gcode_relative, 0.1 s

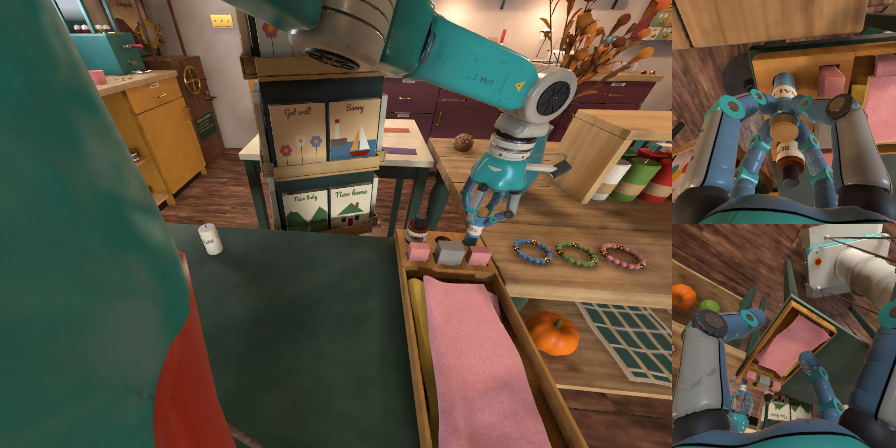R 361 -172 314, 0 2 -100, -57 82 1, 44, tips 0 -29 123, 96 0 109, 0 28 123, -95 0 110. L 586 209 103, 0 0 -100, -6 -100 0, 18, tips 0 16 123, 16 0 123, 0 -15 123, -15 0 123. Base. Head 52 38. Camera 129 68 393, 48 62 -62, 79 -61 0

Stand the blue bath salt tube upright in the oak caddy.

T1 G91 G1 X0.0 Y0.0 Z0.0 A0.0 B0.0 C0.0 S44.3
T2 G91 G1 X0.0 Y0.1 Z-2.5 A0.0 B0.0 C0.0 S3.4
